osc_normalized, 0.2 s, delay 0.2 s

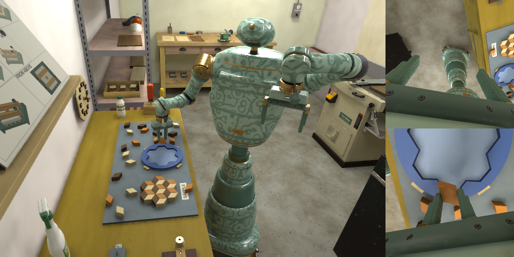R 194 -414 100, 0 -1 -100, 73 -68 1, 29. L 481 200 502, 0 0 -100, 0 -100 0, 110. Base. Camera 1299 205 935, -80 -31 -52, -39 92 4

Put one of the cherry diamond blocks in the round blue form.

[-0.005, 0.087, -0.042, 0.001, 0.008, 0.098, 0.63, 0.000, 0.000, 0.000, 0.000, 0.000, 0.000, -1.00, 0.000, 0.000, 0.000]
